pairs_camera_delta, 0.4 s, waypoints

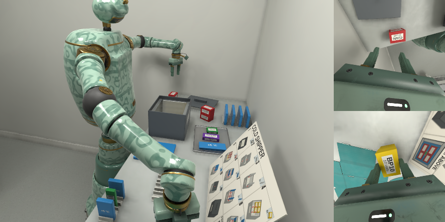R 22 335 556, -2 90 44, 98 -7 20, 51. L 63 -282 1524, -3 90 43, -69 29 -67, 56. Base. Camera 1498, 2 -90 -44

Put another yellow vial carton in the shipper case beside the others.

R: position x=-3 y=-124 z=+92 rotation rx=-0.6 ry=+4.1 rz=+2.2 grip=-2 | L: position x=+0 y=+0 z=+0 | base forward=+0 left=+0 turn_left=+0.0
